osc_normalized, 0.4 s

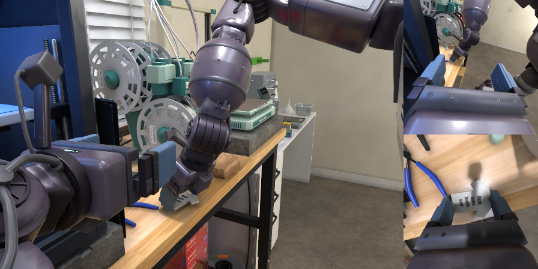R 538 -44 946, 45 -8 -89, -18 -98 0, 76. L 428 230 1146, 15 -99 -7, -99 -15 1, 94. Camera 187 483 1270, 47 -84 -28, -88 -48 -1

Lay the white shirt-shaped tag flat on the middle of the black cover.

[0.025, 0.000, 0.126, 0.000, 0.000, 0.000, -0.36, 0.000, 0.000, 0.000, 0.000, 0.000, 0.000, -1.00]
